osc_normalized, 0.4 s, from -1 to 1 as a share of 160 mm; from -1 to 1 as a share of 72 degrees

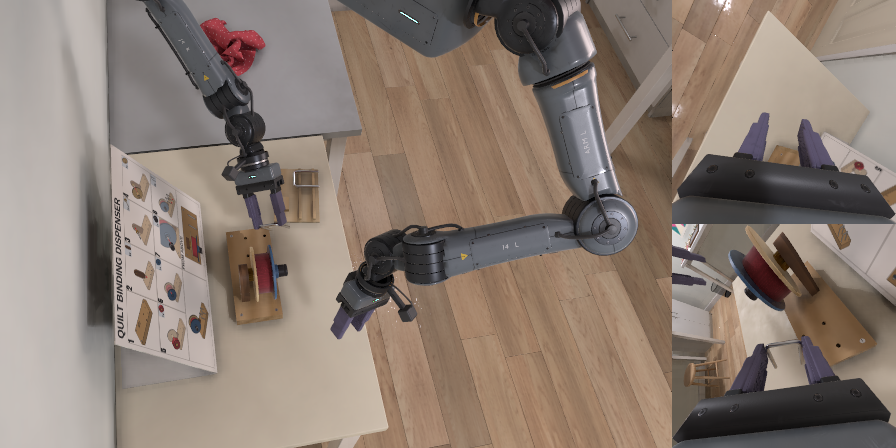R 334 -33 103, 37 67 -64, 52 -72 -45, 49. L 428 260 153, 42 1 -91, 87 -30 40, 42. Base. Camera 836 432 1299, -43 -25 -87, -63 77 9

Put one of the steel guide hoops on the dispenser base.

[0.141, 0.010, 0.001, -0.026, -0.219, 0.073, 0.18, 0.000, 0.000, 0.000, 0.000, 0.000, 0.000, 0.11, 0.000, 0.000, 0.000]
